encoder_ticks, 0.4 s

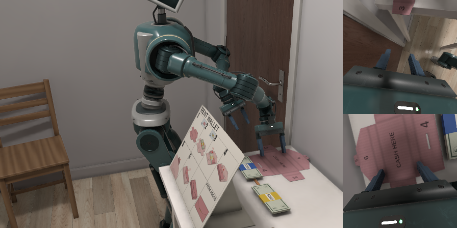R joints 75 30 -114 86 59 -82 -32, 467 -248 16, 9 -48 -87, -98 -19 0, 87. L joints 64 18 -105 111 -153 67 30, 371 -48 58, 43 -31 -85, -90 -26 -36, 50. Torso joints 444. Base. Camera 66 -1637 828, -1 92 -40, 100 -1 -6
2899,2387,754,3031,2723,1110,1685,87,2772,2253,852,3315,305,2815,2394,50,444,0,0,2048

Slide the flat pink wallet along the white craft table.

2883,2347,765,3022,2728,1095,1716,87,2773,2252,853,3314,307,2814,2393,50,443,0,0,2048
